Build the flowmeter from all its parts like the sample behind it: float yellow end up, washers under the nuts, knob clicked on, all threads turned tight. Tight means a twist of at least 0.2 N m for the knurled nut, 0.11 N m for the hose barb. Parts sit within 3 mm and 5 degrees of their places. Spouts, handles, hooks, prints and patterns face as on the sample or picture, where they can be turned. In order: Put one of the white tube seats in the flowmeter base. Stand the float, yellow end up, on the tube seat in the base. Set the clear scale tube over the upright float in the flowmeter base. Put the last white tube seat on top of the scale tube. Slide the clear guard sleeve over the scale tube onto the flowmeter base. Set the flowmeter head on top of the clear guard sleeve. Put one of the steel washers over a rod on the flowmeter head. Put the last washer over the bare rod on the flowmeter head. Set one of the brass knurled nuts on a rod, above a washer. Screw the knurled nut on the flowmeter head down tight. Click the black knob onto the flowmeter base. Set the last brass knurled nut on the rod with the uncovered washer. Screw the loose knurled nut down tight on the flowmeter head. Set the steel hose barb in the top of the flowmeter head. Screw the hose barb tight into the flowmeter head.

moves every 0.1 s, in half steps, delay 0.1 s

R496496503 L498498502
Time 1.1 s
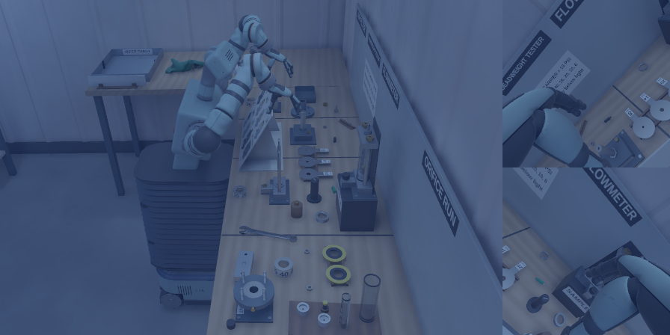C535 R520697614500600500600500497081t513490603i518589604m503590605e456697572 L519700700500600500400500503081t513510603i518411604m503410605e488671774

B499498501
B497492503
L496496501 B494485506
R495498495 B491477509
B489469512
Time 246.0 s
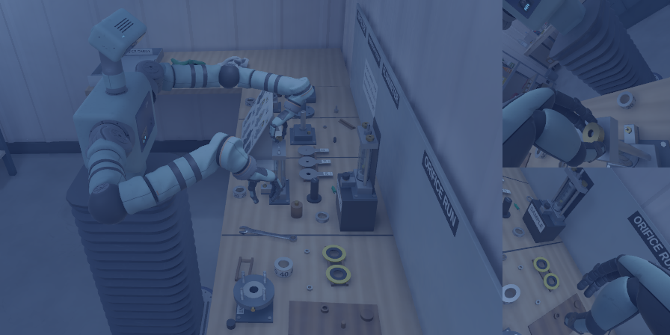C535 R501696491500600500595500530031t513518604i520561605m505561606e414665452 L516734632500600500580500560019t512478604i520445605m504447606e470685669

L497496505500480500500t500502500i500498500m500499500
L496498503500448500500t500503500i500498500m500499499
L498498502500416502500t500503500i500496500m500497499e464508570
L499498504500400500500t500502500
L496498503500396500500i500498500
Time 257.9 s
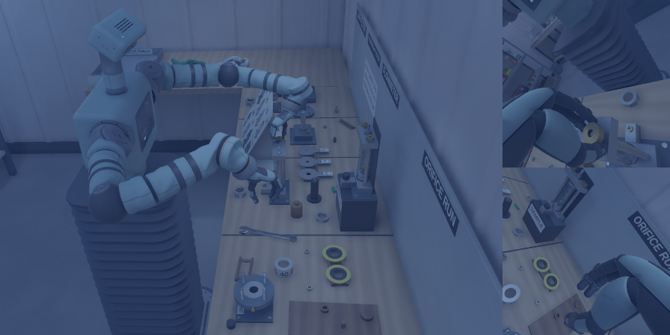C535 R501696491500600500595500530031t513518604i520561605m505561606e415665452 L517735632500600500572500569022t512479604i521445606m504445606e469685671

L499498504500400500500t500505500i499495500m500496499
L499496504500398500500t501503500i500495499m500494498
L498496502498396500500t501500500i500496499m501495498
L498496500498396500500i500499500
L498496498498396498500m501500500
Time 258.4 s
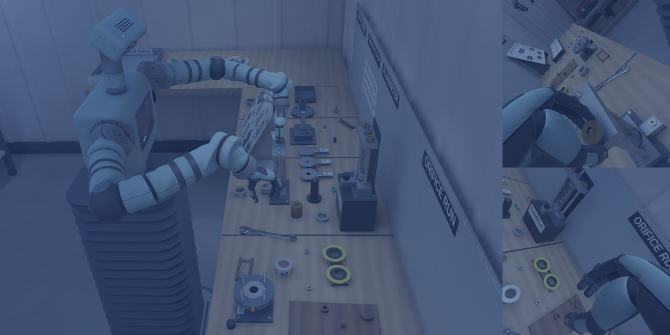C535 R501696492500600500595500530031t513518604i520561605m505561606e414665452 L517735633499600501488499599031t512482604i520439605m505439605e456686691

L498496498498398498500
L496496499498398498500i500501500
L496496499498400498500
L498496498498400500500
L500496500500398500500
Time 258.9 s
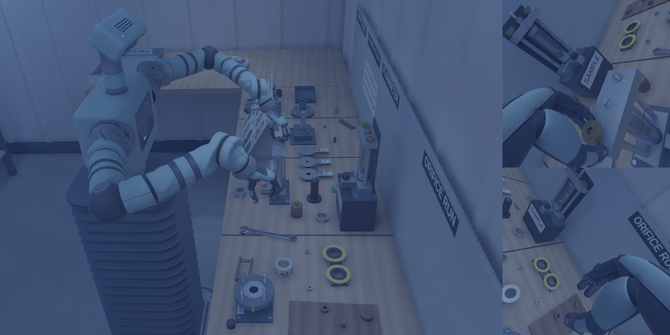C535 R501696492500600500595500530031t513518604i520561605m505561606e415665452 L516735633499600501411499546029t513482604i520440605m505439605e449678700

L500496500500398498500
L500496500500398498500
L498496500502398500500
L498496500502406500500
L498496500502442500500
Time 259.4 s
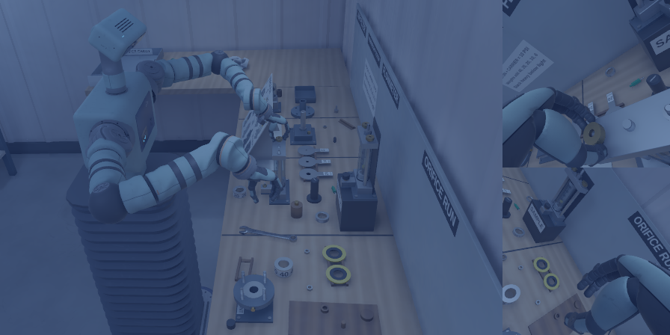C535 R501696492500600500595500530031t513518604i520561605m505561606e415665452 L517735632500600499411499454029t513482604i520440605m505439605e459680689

hold
L496498503
hold
hold
hold
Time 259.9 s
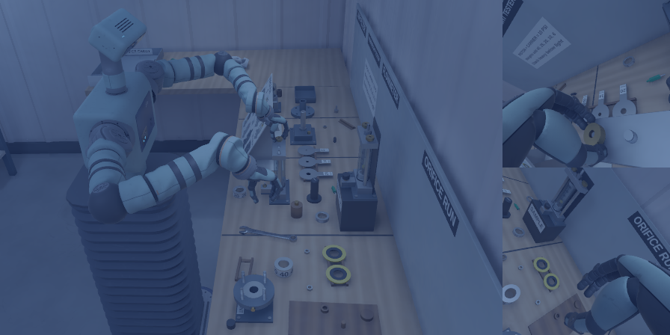C535 R501696492500600500595500530031t513518604i520561605m505561606e414665452 L517735632500600500420500440029t513482604i520440605m505439605e463679684

Lt500496501i500505500m500504501
hold
L498498502500498500500t500496500i500505500m500505500
Lt500501500i500505500m500506500
Li500505500m500506500
Li500501500m500505500
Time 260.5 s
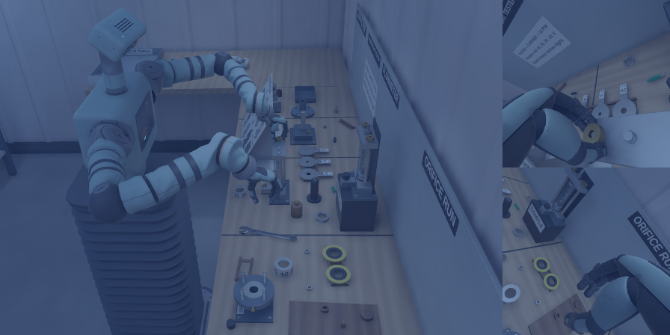C535 R501696492500600500595500530031t513518604i520561605m505561606e415665452 L517735632500600500421500439023t513480605i520445606m505445605e463679684

hold
L496498501t501491499i500504499m500502499
Lt501486497i499507498m500504498
Lt501487497i499506498
L498498500500524500500t501487497i499507498m499505498
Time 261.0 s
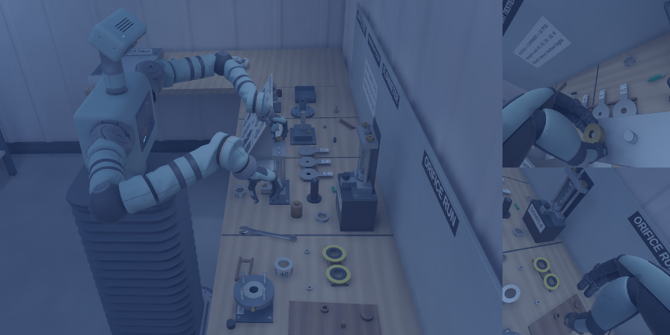C535 R501696492500600500595500530031t513518604i520561605m505561606e414665452 L517735632500600500421500439020t513480605i520447606m506448606e463679684

L498498500500566500500t501488497m499506497
L496498503498594500500
L496498503498602500500t501488497
L496498503500604500500t500486496i498509497m500506497
L496498501500604500500t500485496m500507497
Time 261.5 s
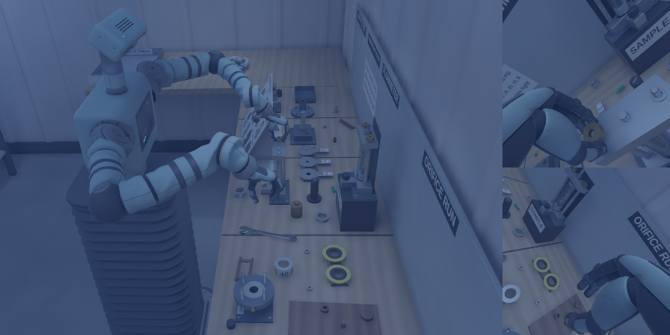C535 R501696492500600500595500530031t513518604i520561605m505561606e414665452 L517735632499600500400499497018t514478605i521447606m505448605e454681695

L496498501498602500500i498511497m500508497
L496498503496602501500
L496498503498604500500
L496498503498604500500
L496498503498604500500
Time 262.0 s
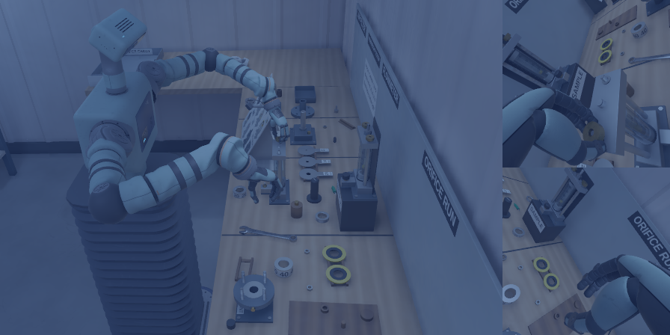C535 R501696492500600500595500530031t513518604i520561605m505561606e414665452 L517735632500600501442499582018t514477604i521446606m505447605e450681699

L496498503498604500500
L496498503498604502500
L495498505500604502500
L495498505500602500500
L497498505500602500500
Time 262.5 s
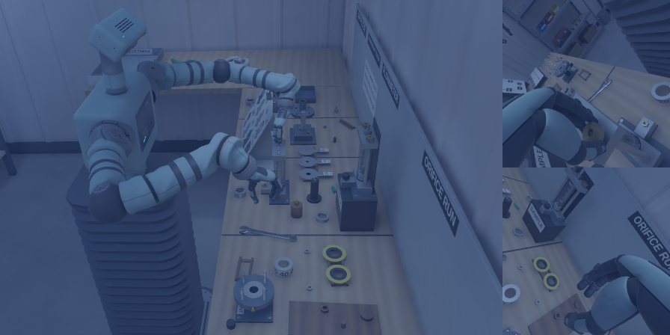C535 R501696491500600500595500530031t513518604i520561605m505561606e414665452 L517735632500600500537500593018t513477604i521446606m505447606e462687683

L497498505502580500500t500491498i498509497m500507497
L497496505502538500500
hold
Lt499488497
Lt500486496i498510497m500508497
